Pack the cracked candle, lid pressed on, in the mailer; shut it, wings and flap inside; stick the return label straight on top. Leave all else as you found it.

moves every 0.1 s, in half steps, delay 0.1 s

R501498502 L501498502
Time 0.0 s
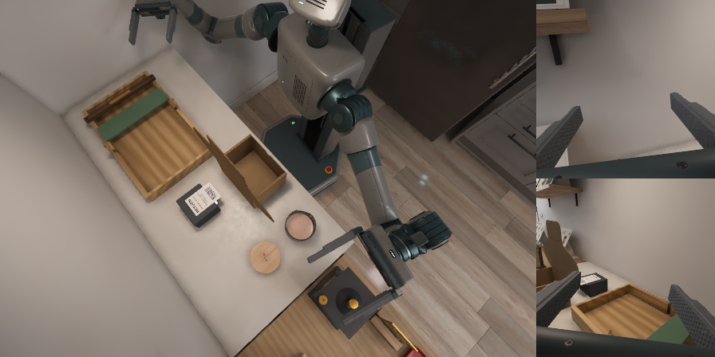C572 R393692435496510401401512505128e430760520 L529662234412507452452494588128e602740274

B497500502
B487500507
B474500513
B461500520
B451500526
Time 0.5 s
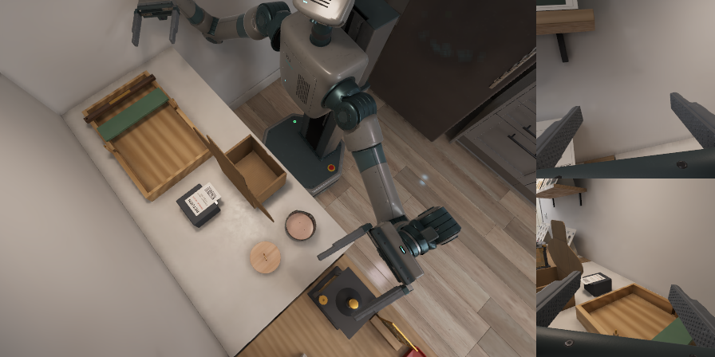C572 R398692434499510401401512502128e433760521 L538662237414508450450494586128e608740278

B442499531
B436498534
B432498535
B432499536
B434499535
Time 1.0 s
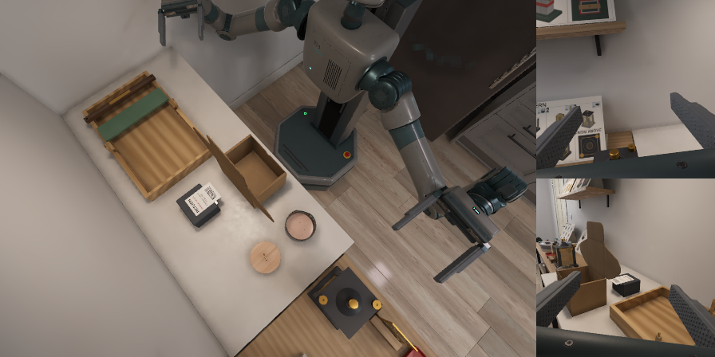C572 R424692436510510401401512491128e447760525 L586661256420507441440494580128e648740303

R500500500 B440499532
B447499528
B458499523
B469500517
B482500509
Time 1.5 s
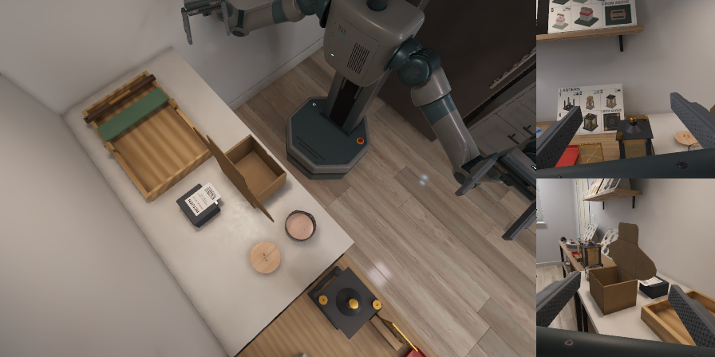C572 R446692439520510402402511481128e461760530 L626661277426507433433494574128e685740331

hold
hold
hold
hold
hold
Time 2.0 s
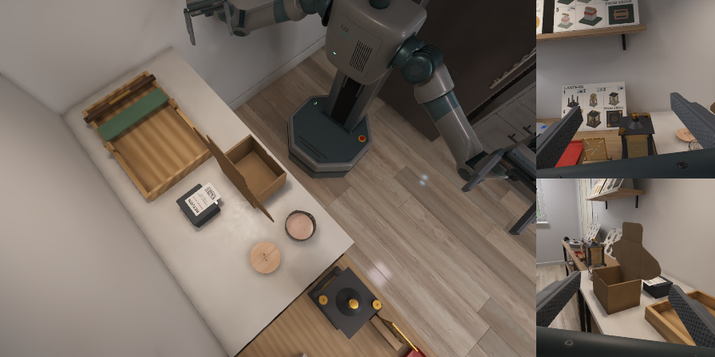C572 R448692439521510403403512480128e463760531 L628662278427508432432494573128e690740336

hold
hold
hold
hold
hold
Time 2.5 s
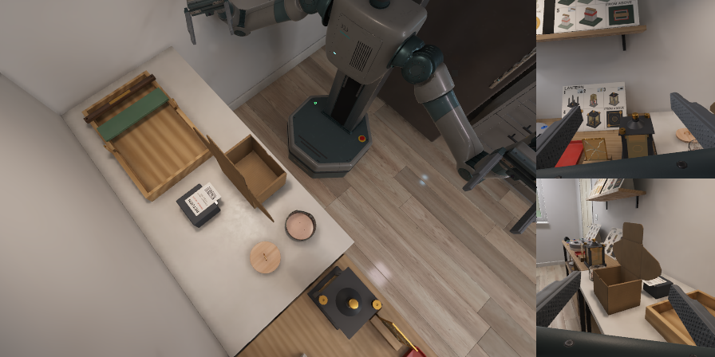C572 R448692439521510403403512480128e463760532 L629662279427507432432494573128e690740336

hold
L478498499502506495500
L447500494506514489500
L397504488511526480500
L360512484513534475500
L345524484515538474500
